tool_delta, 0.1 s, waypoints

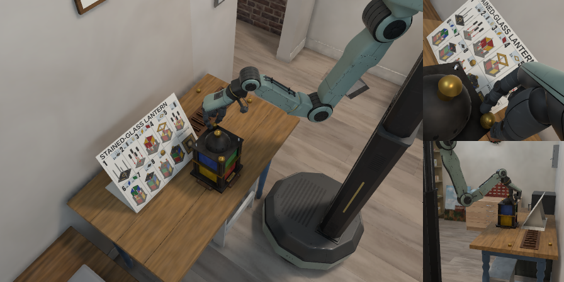R 15 1062 916, 0 100 0, -100 0 10, 0, tips 4 44 148, 36 68 150, 9 53 84, -13 50 75. Base. Camera 1285, 0 79 61, 100 -1 0

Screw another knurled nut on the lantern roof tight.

R500500500500500500501t508504500i496494499m500500500r500500500 B500500500
